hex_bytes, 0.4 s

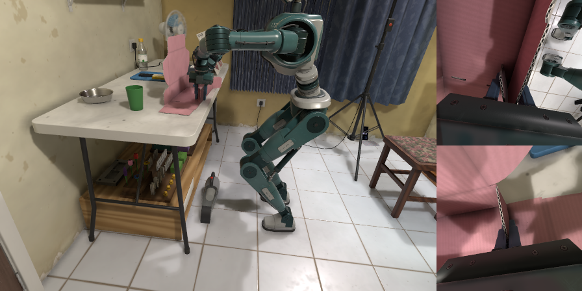R -119 395 1503, -54 83 8, 15 1 99, 2. L -74 387 1243, -3 100 0, 99 3 -16, 30. Base. Camera 1153, 2 47 88, 100 -4 0

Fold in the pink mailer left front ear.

800800800800800800FFF7A67AF5FB82A80F7F2BFD800800800
